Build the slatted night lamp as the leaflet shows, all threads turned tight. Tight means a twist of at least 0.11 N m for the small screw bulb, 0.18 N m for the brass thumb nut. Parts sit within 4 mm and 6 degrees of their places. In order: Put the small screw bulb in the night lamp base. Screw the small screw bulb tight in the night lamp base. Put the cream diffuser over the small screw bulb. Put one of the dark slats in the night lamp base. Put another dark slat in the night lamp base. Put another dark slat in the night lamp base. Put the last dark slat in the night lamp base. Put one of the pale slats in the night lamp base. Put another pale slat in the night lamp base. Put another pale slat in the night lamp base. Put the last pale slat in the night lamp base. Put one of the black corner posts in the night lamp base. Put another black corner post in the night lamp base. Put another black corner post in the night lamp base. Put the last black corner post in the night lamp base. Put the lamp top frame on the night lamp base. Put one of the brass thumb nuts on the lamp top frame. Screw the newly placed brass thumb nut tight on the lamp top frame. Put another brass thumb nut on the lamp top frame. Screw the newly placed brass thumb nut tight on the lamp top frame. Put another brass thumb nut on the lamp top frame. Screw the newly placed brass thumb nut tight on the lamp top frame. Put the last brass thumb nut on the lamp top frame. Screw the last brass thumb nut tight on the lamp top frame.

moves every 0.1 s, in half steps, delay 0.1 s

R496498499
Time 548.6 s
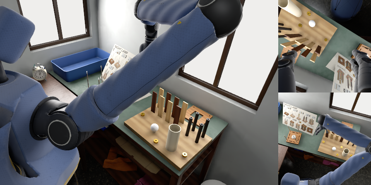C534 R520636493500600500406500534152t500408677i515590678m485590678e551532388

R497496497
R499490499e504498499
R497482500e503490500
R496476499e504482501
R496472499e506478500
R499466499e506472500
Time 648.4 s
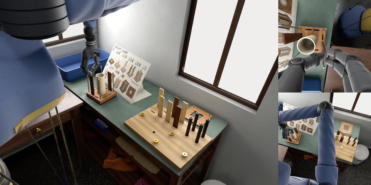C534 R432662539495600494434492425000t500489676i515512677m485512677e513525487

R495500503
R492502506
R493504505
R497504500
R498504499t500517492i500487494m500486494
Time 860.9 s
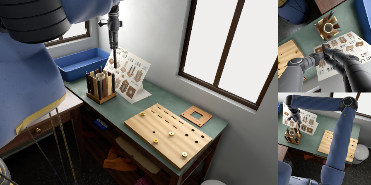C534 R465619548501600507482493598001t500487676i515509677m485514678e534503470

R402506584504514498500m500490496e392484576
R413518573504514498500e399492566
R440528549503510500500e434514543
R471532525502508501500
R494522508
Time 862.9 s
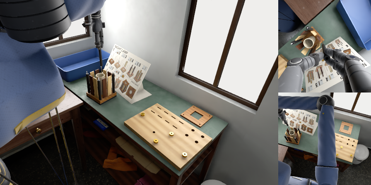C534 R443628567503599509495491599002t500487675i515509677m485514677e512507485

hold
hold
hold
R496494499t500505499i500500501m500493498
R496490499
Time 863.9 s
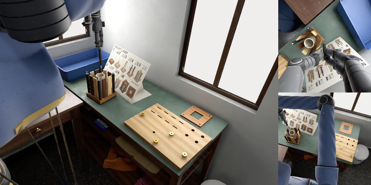C534 R443627566503600509495491599002t500487676i515510677m485514677e512506485

R497500500
R496504499
R496508499
R496508499
R498508499
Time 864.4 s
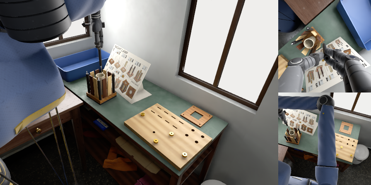C534 R442629566503600509495491599002t500487676i515510677m485514677e512507486

R498498499t500506497i500499500m500491497
hold
hold
hold
hold
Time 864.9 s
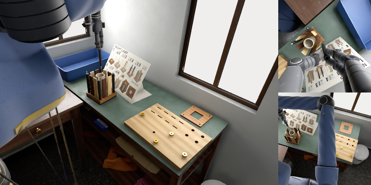C534 R443629566503600509495491599002t500487676i515510677m485514677e512507485

hold
R496494499
R496490499
R497490497
R498494496
hold
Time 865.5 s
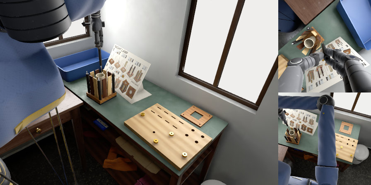C534 R442627566503600509495491599002t500487676i515510677m485514677e512507485

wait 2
R498500499
R498504499
R496508499
R496508499
R496508499
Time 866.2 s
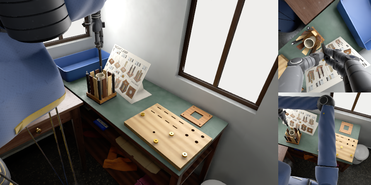C534 R443629566503600509495491599002t500487676i515510677m485514677e512507485

R496498499t500507497i500498499
R498496499m500490496
hold
Ri500498500
hold
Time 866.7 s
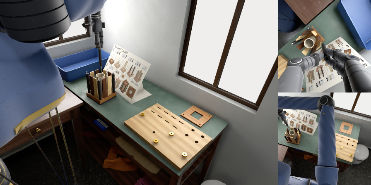C534 R443629566503600509495491599001t500488676i515509677m485514677e512508485

hold
R496494499
R496492499
R494492500
R496494502
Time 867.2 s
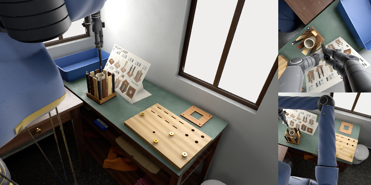C534 R443628566503600509495491599001t500488676i515509678m485514677e512507485

R496496502
hold
hold
hold
R496500499
R496504499
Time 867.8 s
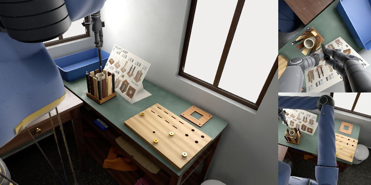C534 R442628566503600509495491599001t500488676i515509678m485514677e512507485

R497506497
R498508499
R497508500
R497496497
R497496497i500498499m500491497
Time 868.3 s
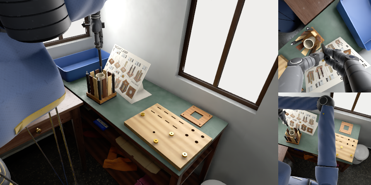C534 R442629566503599509495491599001t500488676i515509678m485513677e512508486

hold
hold
hold
hold
R497494500
R497490500
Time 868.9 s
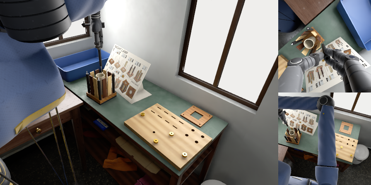C534 R442629566503600509495491599001t500488676i515509678m485514677e512508486

R500490500
R503494500
hold
R500498500
hold
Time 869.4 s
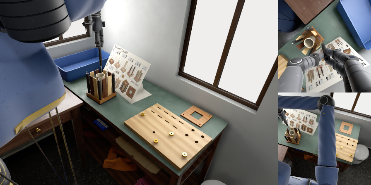C534 R443627566503600509495491599001t500488676i515509678m485514677e512507485

hold
hold
R496502499
R496506499
R497508500
R497508500
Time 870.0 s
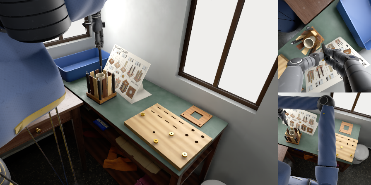C534 R443628566503600509495491599001t500488676i515509678m485514677e512508485

R497498500
hold
hold
R497498497
hold
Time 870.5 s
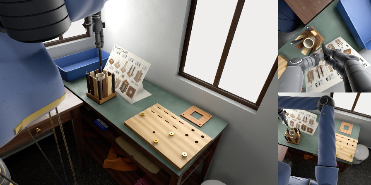C534 R443629566503600509495491599001t500488676i515509677m485514677e512509485

hold
hold
R497494500
R497490500
R494492500
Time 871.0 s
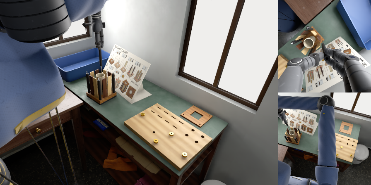C534 R443628566503600509495491599001t500488676i515509677m485514677e512508485

R494494500
hold
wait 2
R496500499
R496504499
R497508500
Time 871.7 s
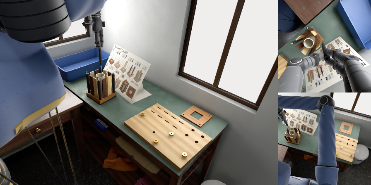C534 R443628567503600509495491599001t500488676i515509677m485514677e512508485

R497508500
R498506499
R497506497
R496506499
R496508499
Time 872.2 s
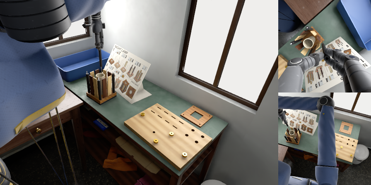C534 R443630567503600509495491599001t500488676i515509677m485514677e512510486

R498508499
R498508499
R497506500
R496506499
R497508497
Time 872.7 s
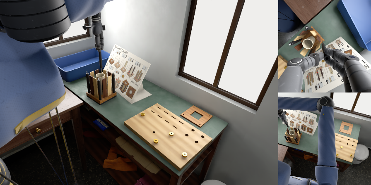C534 R443633567503600509495491599001t500488676i515509677m485514677e512511486

R497508497
R497506500
hold
hold
hold
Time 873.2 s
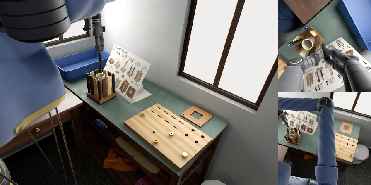C534 R443635567503600509495491599001t500488676i515509677m485514677e512513486

R498518496m500490496
R500540497e500528503
R501556498e495536506
R500560500e495544506
R500570497e496548505
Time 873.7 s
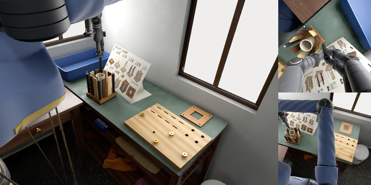C534 R443645566503600509495491599001t500488676i515509677m485514677e511517487

R500572497e495550506
R497572497
R498566499
R498556496
R498534499e492522503
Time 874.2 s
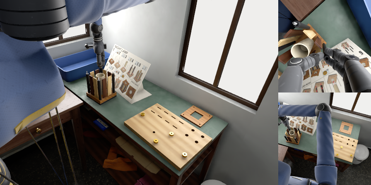C534 R444664566503600509495491599001t500488676i515509678m485514677e509531488

R498524499
R497516497
R497510497
hold
hold
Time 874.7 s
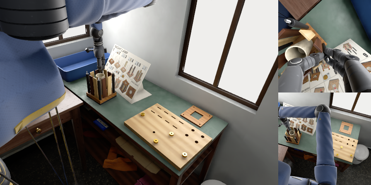C534 R444670566503600509495491599001t500488676i515509678m485514677e508535489

hold
hold
Rt500503499i500499500m500495498
Rt500499500i500499500m500499500
Rt500498500i500502500m500501500
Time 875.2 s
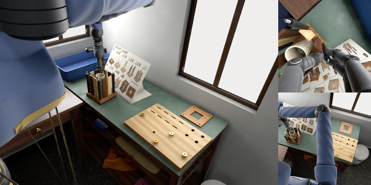C534 R444670566503600509495491599002t500487676i515510678m485515678e508535489

Rt500497500i500503500m500502500
Rt500496500i500504500m500503500
Rt500492500i500512500m500508500
Rt500491501i500516500m500511500
Rt500493501i500516500m500511500
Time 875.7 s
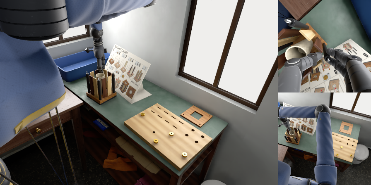C534 R444670566503600509495491599016t500480676i515517678m485521678e508535489

Ri500506500m500503500
Rt500498500i500500501m500498500
R497488500
R497474500i500498500
R498466499
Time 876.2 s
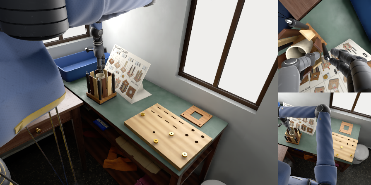C534 R444668566503600509495491599028t500475677i515526678m485525678e508534489

R498466499
R498474499
hold
hold
hold
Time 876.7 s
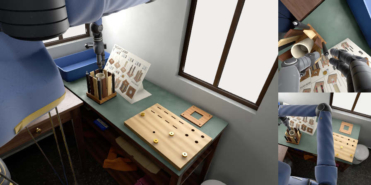C534 R444663566503599509495491599028t500474677i515525678m485525678e510531488

hold
R497470500t500495500i500504500m500504500
R500438497t500487500i500512500m500513500e508462497
R515408492t500480500i500520500m500520500e526436485
R538394483500498500500t500475500i500525500m500525500e541430474
R573414470497490500500t500474500i500527500m500526500e567440455
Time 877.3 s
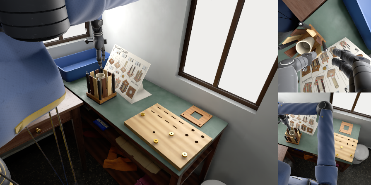C534 R445651566503599510495490599051t500462677i515536678m485536678e513523486

R603448457496484502500t500473500i500527500m500527500e585460441
R621476451496482502500t500477500i500527500m500524500e593478432
R625492449496482502500t500473500i500524500m500527500e585484431
R624500448496482499500i500516500m500516500e577486432
R622498449496482499500i500510500m500510500e575490428
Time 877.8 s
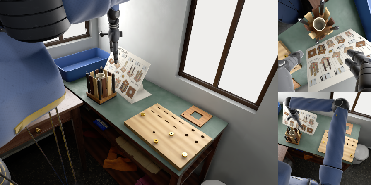C534 R476639553501600508479492598144t500416678i515582679m485583679e539510466

R617498450497484500500t500497499i500506499m500506499e570492428
R621500448497484500500t500498499e567492425
R620498450497484500500e558492429
R622500449496484499500t500498500i500501500e554492428
R621498451496482499500e546494434
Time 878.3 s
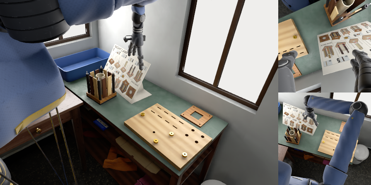C534 R507639540500600506465494594152t500409676i515590678m485590678e555507449

R620500450498482499500e543496434
R622498449498484499500e541490430
R621498448497484497500e534494439
R621498451497484497500e528496445
R618498451497484500500e526500448
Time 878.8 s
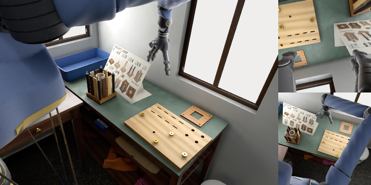C534 R541639526499600504450496587152t500408677i515591678m485590678e567504429

R621498451498484499500e531522442
R622498449497484497500e530528444
R624500448497484497500
R622498449497484497500e521526454
R620498450498486496500e518530460
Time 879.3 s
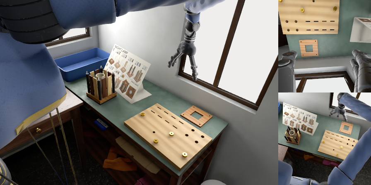C534 R575640513499600501437498578152t500408677i515591678m485590678e575506413

R617506450498490496500e513522469
R591540462e507532492
R566582472498498499500e503554508
R530614486e498574527
R507624498e494582534
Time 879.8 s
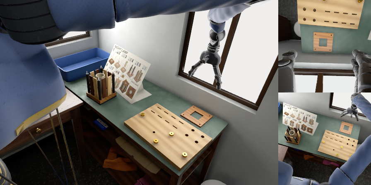C534 R603650501499600500431500572152t500408677i515591678m485591678e578515406

R494634500e489590538
R494630500503502497500e485588532
R493628499e481588534
R494612500e480586536
R492592501e482588524
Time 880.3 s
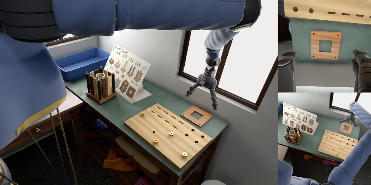C534 R605685501499600499431500572152t500408677i515591678m485591678e575535415

R493556502e488568508
R493528499e492542503
hold
hold
hold
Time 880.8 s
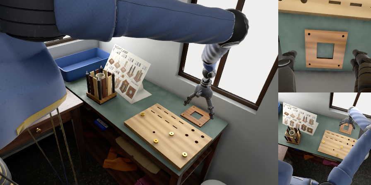C534 R605700500500600500431500572152t500408677i515591678m485591678e573548416

hold
hold
R499518502
R499538504
R496544502
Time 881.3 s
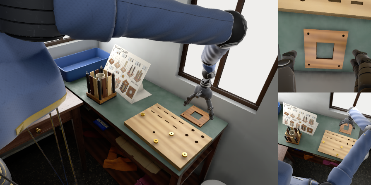C534 R605703501500600500431500572152t500408677i515591678m485591678e573549417

R497536500
R498518499
hold
hold
R496496499
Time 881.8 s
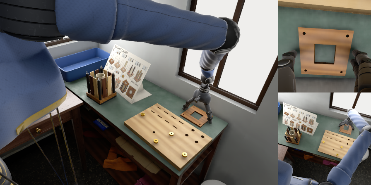C534 R605709501500600500431500572152t500408677i515591678m485591678e570556420

hold
hold
R498498499
R498502499
R497506500
R497506500
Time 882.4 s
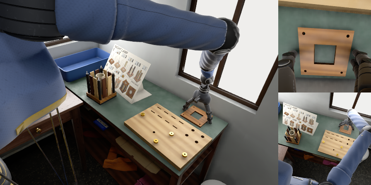C534 R605710501500600500431500572152t500408677i515591678m485591678e570556420

R498506499
R496496499
R497494497
Rt500501500
hold
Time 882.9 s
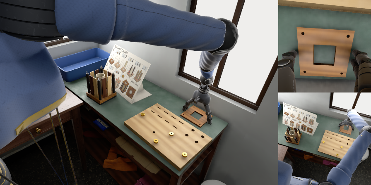C534 R605711501500600500431500572152t500408677i515591678m485591678e570557420

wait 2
Rt500503500i500497500m500497500
Rt500506500i500495500m500494500
Ri500495500
Rt500505500i500495500m500495500
Rt500504500i500495500m500495500
Rt500501500i500495500m500499500
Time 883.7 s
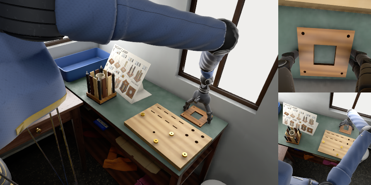C534 R605711501500600500431500572148t500414676i515584678m485584678e570557420

Rt500506503i500496502m500495502
Rt500515505i500491503m500489503
Rt500524506i500484504m500483504
hold
Rt500523504i500483503m500482503
R497486500
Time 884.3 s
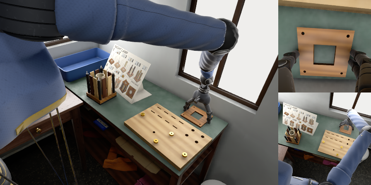C534 R605711501500600500431500572144t500415677i515582679m485582678e570557421

R497474500
R498466499
R496468499
R496478499
hold
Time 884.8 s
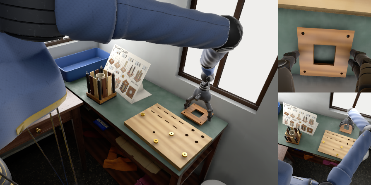C534 R605706501500600500431500572144t500415677i515582678m485582678e571553418

hold
hold
R498466499
R498432499
R498396499e516438482
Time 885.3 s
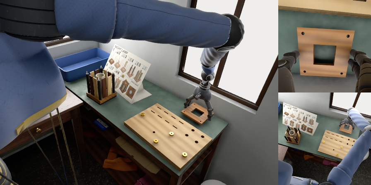C534 R605701501500600500431500572144t500415677i515582678m485582678e573548416

R497376497
R498362499
R497362500
R497358500e509424484
R494360500e505426485
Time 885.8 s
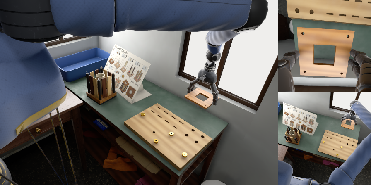C534 R605671501501600501431500572144t500415677i515582678m485582678e578531407

R478368507e500436494
R454386513e496446502
R416428528e492466519
R381474538e489492535
R369496543497498500500e485506548
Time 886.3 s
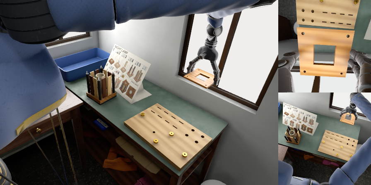C534 R595640504500600501431499573144t500415677i515582678m485582678e579514403

R367498544499496502500e484506549
R364496545e480508557
R368494540499498502500e478508560
R366496540e475508563
R367496542499498502500e471510567
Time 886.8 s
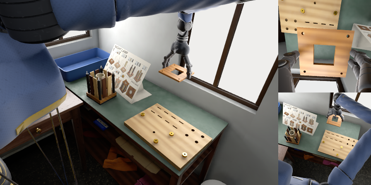C534 R560640516500600500430500571144t500415677i515582678m485582678e574514416

R367496542e467506569
R366496543502496501500e463508571
R367494542e458512577
R369494543499498502500e455510577
R367496541e447510581
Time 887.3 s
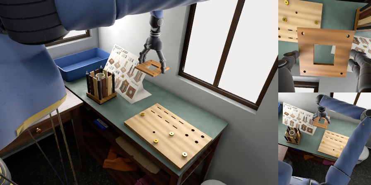C534 R521640529500600500428500570144t500415677i515582678m485582678e562515440

R368498540500498500500e445514579
R369492543e433486585
R369496543502498501500e424478585
R366498540500496500500e423496581
R368494540e420506579
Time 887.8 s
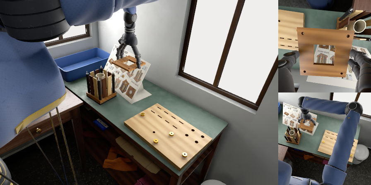C534 R485640541500600500427501568144t500415677i515582678m485582678e542512464

R371506540499498502500e417518576
R377520539500498503500e416530570
R396548532502498501500
R421572525
R458572512
